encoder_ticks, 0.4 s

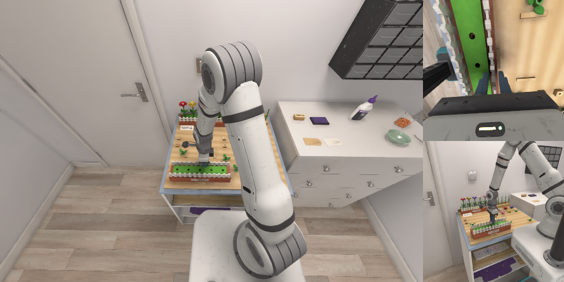R joints -29 35 125 0 20 -62, 428 201 82, 0 0 -100, 100 2 0, 22. Torso joints 587. Base. Head 2 51. Camera 0 153 793, 63 2 -78, 3 -100 0
1723,2450,3474,2045,2272,1340,22,587,0,0,2048,2068,2628

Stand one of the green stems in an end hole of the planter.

1734,2369,3463,2047,2364,1356,22,587,0,0,2048,2067,2627
